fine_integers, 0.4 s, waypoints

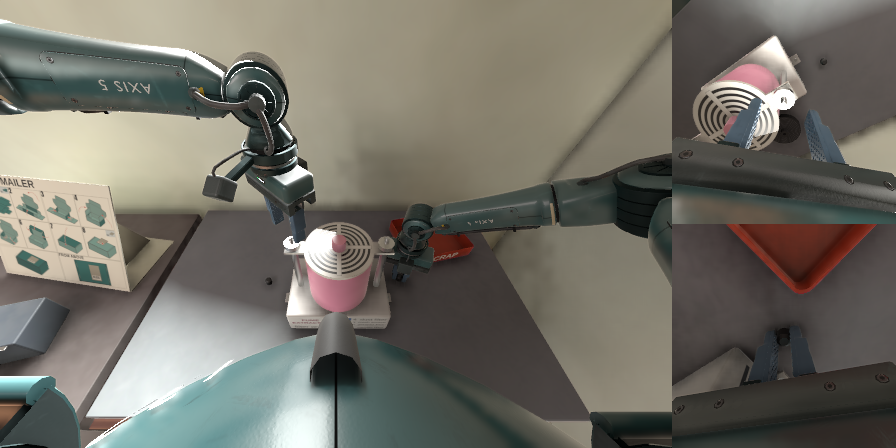R 436 -175 16, -1 0 -100, -35 -94 1, 15. L 379 84 276, 0 0 -100, 71 71 0, 52. Base. Head 0 46. Camera 110 0 557, 70 0 -72, 0 -100 0
43640,-17484,1643,30861,-5574,-95,1550,37916,8391,27575,-12034,-29013,-21,5150,0,0,0,0,8012

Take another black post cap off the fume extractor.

43642,-17485,1643,30865,-5573,-118,3650,38003,8373,25607,-17433,-26126,-9,5150,-20,-2,0,-1,8008
